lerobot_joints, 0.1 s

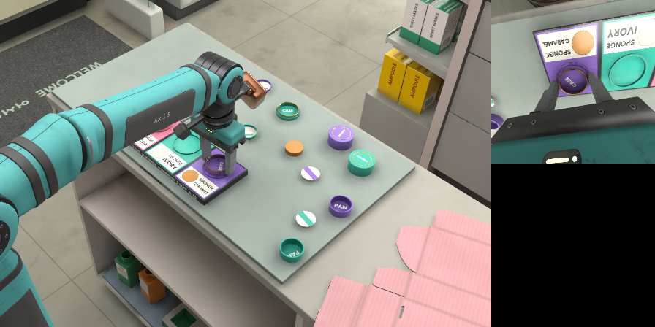R joints -4 -9 114 0 75 4, 558 33 48, 0 -1 -100, 0 100 -1, 56. Base. Camera -144 -603 1014, 55 44 -72, 64 -77 2
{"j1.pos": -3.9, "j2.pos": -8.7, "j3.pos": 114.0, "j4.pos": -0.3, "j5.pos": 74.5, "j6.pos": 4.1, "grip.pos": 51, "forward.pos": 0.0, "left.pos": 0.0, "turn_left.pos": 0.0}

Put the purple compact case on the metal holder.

{"j1.pos": -3.9, "j2.pos": -8.7, "j3.pos": 114.2, "j4.pos": -0.3, "j5.pos": 74.2, "j6.pos": 4.1, "grip.pos": 47, "forward.pos": -0.2, "left.pos": -0.1, "turn_left.pos": 0.0}
